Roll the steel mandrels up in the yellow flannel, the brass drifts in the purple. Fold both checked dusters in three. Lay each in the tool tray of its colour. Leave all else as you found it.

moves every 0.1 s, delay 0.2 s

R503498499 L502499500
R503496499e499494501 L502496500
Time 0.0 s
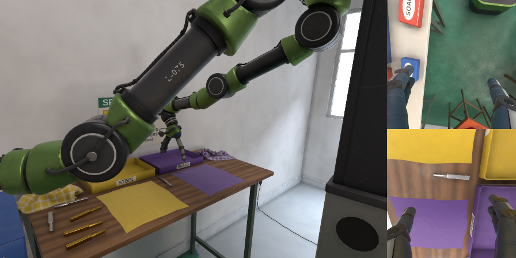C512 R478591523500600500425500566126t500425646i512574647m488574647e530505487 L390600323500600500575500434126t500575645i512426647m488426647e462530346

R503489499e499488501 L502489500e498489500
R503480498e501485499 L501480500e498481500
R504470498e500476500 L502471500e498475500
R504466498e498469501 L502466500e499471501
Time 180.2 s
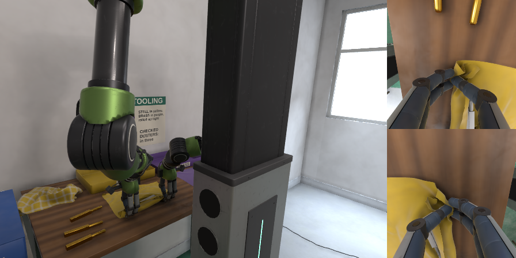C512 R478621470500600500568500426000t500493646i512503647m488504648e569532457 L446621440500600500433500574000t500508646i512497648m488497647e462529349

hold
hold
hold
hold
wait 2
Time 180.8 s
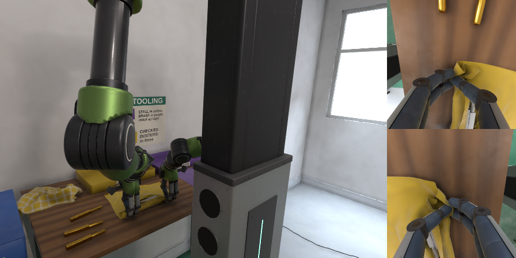C512 R479621469500600500567500425000t500493646i512503647m488504648e570531458 L446621440500600500433500574000t500508646i512497648m488497647e461529349

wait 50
R500498500499500499500 L500498500499500499500
R500496500498500498500 L500495500498500498500
R499492501497500497500 L499492501497500497500
R499490502496500496500 L498490502496500496500
R498489503495500495500 L498489503495500495500
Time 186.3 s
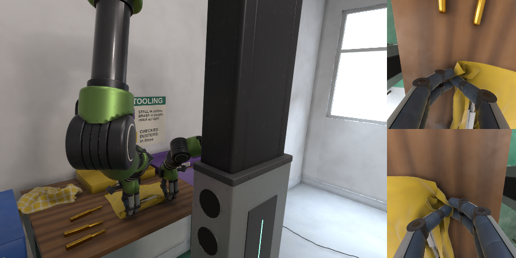C512 R479621469502600498567498425000t500493646i512503647m488504648e569531457 L446620440502600498433502574000t500508646i512497648m488497647e462529349

R497488503494500495500 L497488504494500495500
R497488504494500495500 L497488504494500495500
R496489504494500495500 L496489505494500495500
R496490505495500495500 L495489505494500495500
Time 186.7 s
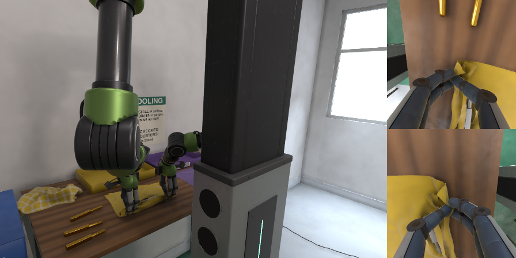C512 R478617470507599492566490426000t500493646i512503647m488504648e567532455 L446617441507599493433510574000t500508646i512497648m488497647e464530352

R494490506495500495500 L494490506494500495500
R493490508495500494500 L493490507494500495500
R492490509494500494500 L492491509494500495500
R492491509495500495500 L492492509495500495500
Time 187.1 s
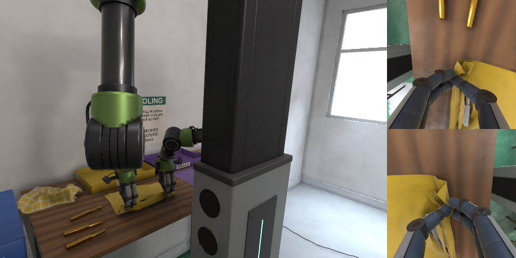C512 R476614472512598486565482427000t500493646i512503647m488504648e563533454 L444614443512598486434519573000t500508646i512497648m488497647e465531357

R493493508495500496500 L492493509496500495500
R493494507496500497500 L494494506497500496500
R496496505 L496496505
L498497502498500499500
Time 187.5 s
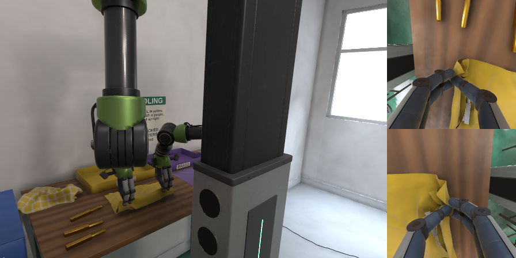C512 R474612475517597481564474428000t500493646i512503647m488504648e558534453 L441611445517597481435526572000t500508646i512497648m488497647e466533363

hold
hold
hold
hold
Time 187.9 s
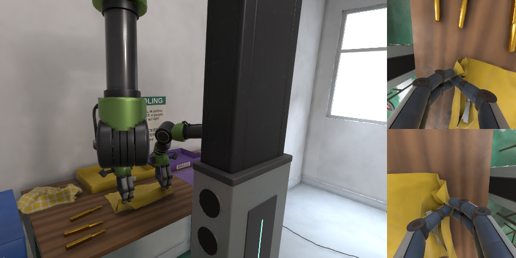C512 R473611475518596479564473428000t500493646i512503647m488504648e556534454 L441611446518596480435528571000t500508646i512497648m488497647e466533364

hold
hold
hold
hold
hold
hold
hold
hold
R500499500
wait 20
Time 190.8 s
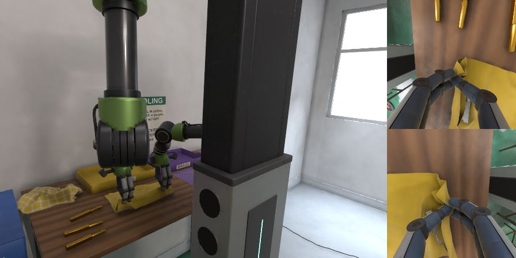C512 R473611475518596480564473428000t500493646i512503647m488504648e556534454 L441611446518596479435528571000t500508646i512497648m488497647e466533364

hold
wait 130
R501499499 L501498500
R501497500 L501495500
R501496500 L500492500
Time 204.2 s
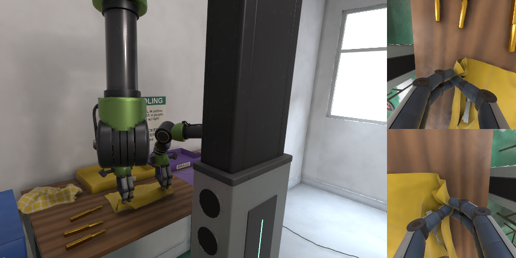C512 R473611475518596480564473428000t500493646i512503647m488504648e556534454 L441611446518596479435528571000t500508646i512497648m488497647e466533364

R500494501 L500489500501500501500
R500493501501500501500 L500488500
R500492501 L500487501
R500493500 L500487501501500501500
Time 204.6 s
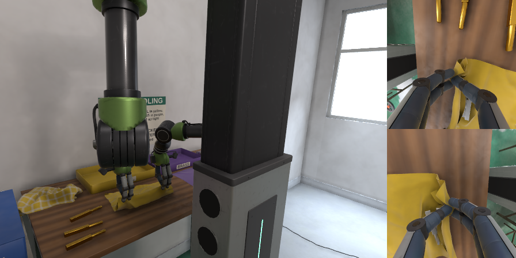C512 R473609476518596480564473428000t500493646i512503647m488504648e556534453 L441608446518596480435526571000t500508646i512497648m488497647e466533363

R500493500501500501500 L500486501
R500493501 L500486501
R500492501 L501487501501500501500
R500493501501500500500 L501488501
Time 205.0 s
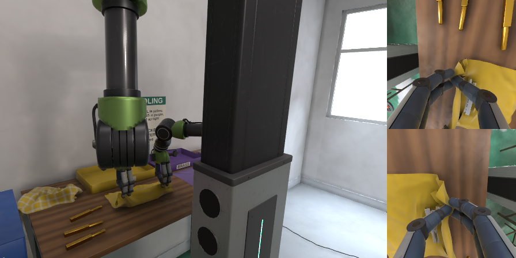C512 R473607476517597481564475428000t500493646i512503647m488504648e557534453 L440603447517597481435525572000t500508646i512497648m488497647e466533363

R501494500 L501490500
R501495500501500501500 L500491500
L500493500
R500497500
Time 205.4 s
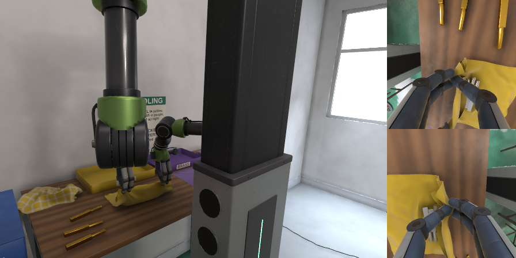C512 R473606476517597481564475428000t500493646i512503647m488504648e558534453 L440601447516597482435524572000t500508646i512497648m488497647e466533362

hold
hold
hold
hold
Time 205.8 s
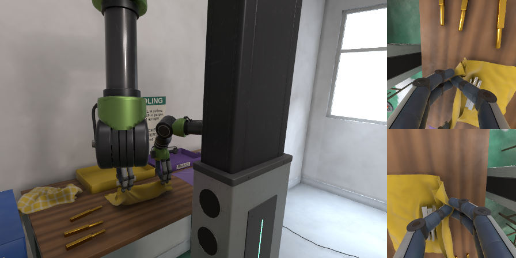C512 R473605477516597482565476428000t500493646i512503647m488504648e558534453 L440600447516597482435525572000t500508646i512497648m488497647e466533362

hold
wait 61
R501498500 L501498499
R500496500 L501496499
R500492500 L501493499
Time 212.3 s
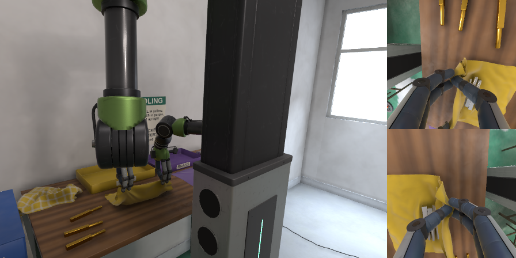C512 R473605477516597482565476428000t500493646i512503647m488504648e558534453 L440600447516597482435525572000t500508646i512497648m488497647e466533362

R500489500 L500491499
R500488500 L500491500
R500490500 L500492500
R500492500 L501493500
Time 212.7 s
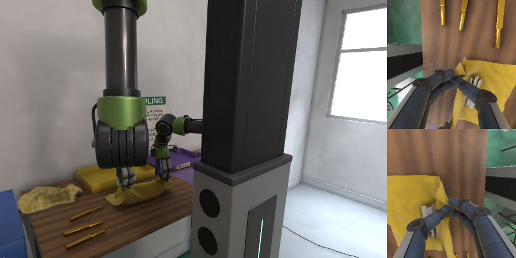C512 R473602477516597482565476428000t500493646i512503647m488504648e558534453 L440597447516597482435524572000t500508646i512497648m488497647e466533362

R500494500
hold
L500498499
hold
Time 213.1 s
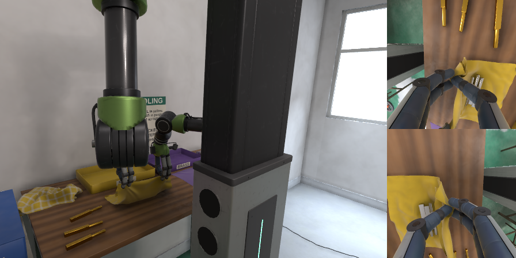C512 R472600477516597482565476428000t500493646i512503647m488504648e558534453 L440596448516597482435525572000t500508646i512497648m488497647e466533362

hold
hold
hold
hold
